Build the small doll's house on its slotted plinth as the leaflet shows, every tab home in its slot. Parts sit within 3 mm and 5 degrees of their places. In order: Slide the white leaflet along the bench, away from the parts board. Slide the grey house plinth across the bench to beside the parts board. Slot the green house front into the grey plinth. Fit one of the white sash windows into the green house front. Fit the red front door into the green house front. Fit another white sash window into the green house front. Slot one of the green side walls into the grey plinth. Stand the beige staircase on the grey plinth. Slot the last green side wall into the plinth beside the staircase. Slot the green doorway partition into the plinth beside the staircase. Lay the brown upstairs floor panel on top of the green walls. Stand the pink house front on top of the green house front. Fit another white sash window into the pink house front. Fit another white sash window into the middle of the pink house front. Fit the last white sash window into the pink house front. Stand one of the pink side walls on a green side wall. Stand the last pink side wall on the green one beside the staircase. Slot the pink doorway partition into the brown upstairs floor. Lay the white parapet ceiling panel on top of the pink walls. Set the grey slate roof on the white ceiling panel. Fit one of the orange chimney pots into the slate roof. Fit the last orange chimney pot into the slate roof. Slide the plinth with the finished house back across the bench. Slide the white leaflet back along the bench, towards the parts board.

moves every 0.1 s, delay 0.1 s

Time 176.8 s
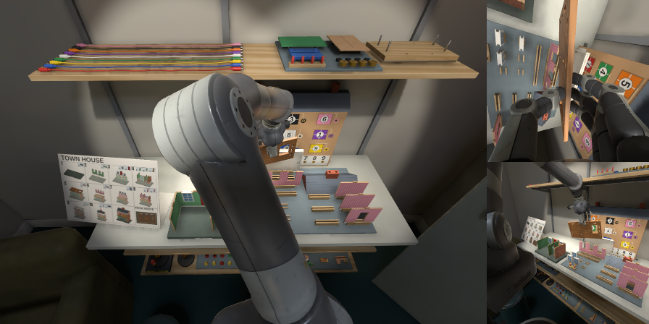C544 R526644424505590543474459588003t500484675i530511678m500510678r470511677e491541310

R492498476492491486500
R493502477491491486500
R493504478491491486500
R492506479491491486500
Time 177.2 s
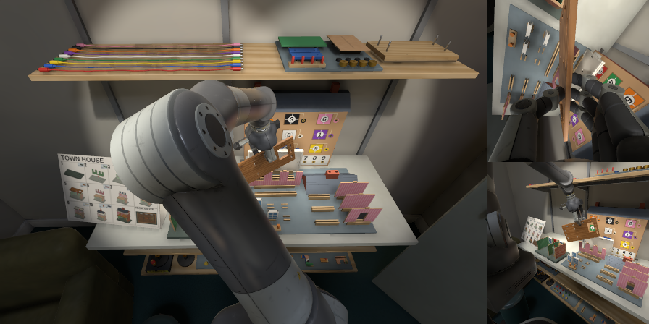C544 R522643411520592534453479585003t500484675i530511678m500510678r470511677e481543299

R490507479491491486500e472516489
R490509480492491486500e471518489
R489510482492491486500e474517489
R489510483493491485500e476517489
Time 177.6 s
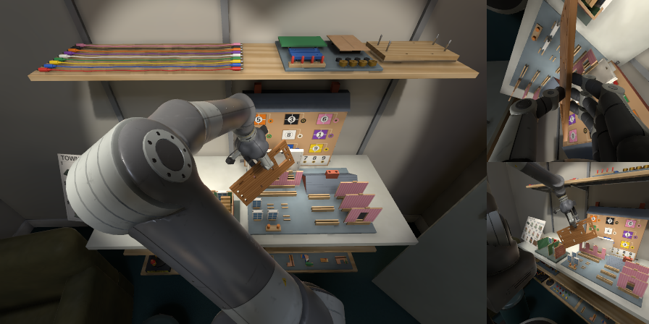C544 R519646403532591527440498580003t500484675i530511678m500510678r470511677e473547295

R488511483493491486500e476518488
R488512484493491486500e477520489
R488512486493491486500e477522489
R488512488494491486500e477523488
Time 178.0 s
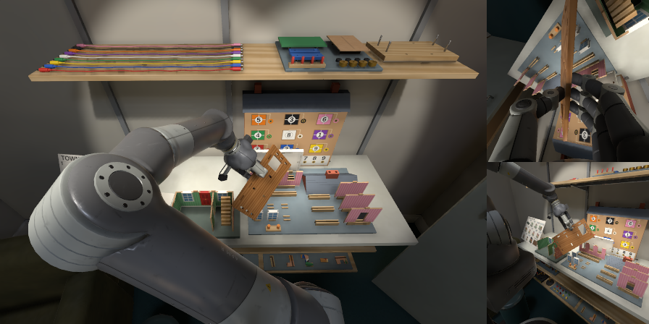C544 R513652394550584523430523568003t500484675i530511678m500510678r470511677e460558288

R488511489494490486500
R488511490494490485500
R487511491495490485500t500522490m500486494r500490496
R486511492496490486500
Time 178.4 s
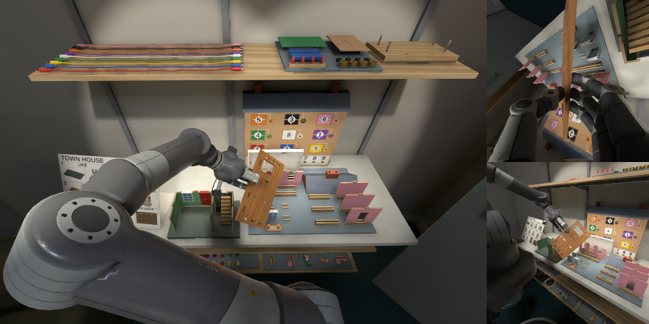C544 R509657390562575524428542556003t500484675i530511678m500510678r470511677e453565284

R486510493496490486500
R486509494496489486500
R485510494496489486500
R484509495497489486500
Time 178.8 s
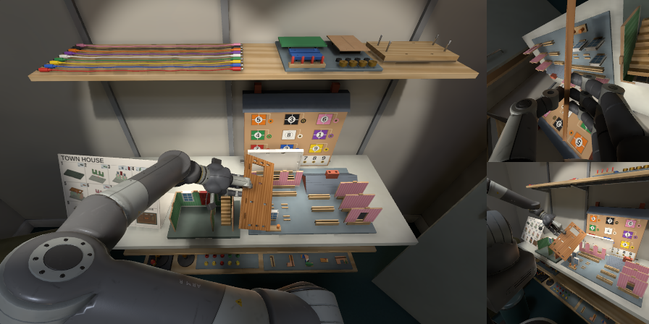C544 R503661387572562531431560541003t500484676i530510678m500510678r470511677e445577277

R484509496497489486500
R483508497498489486500
R481508497498489486500
R480508497498488486500e492531478
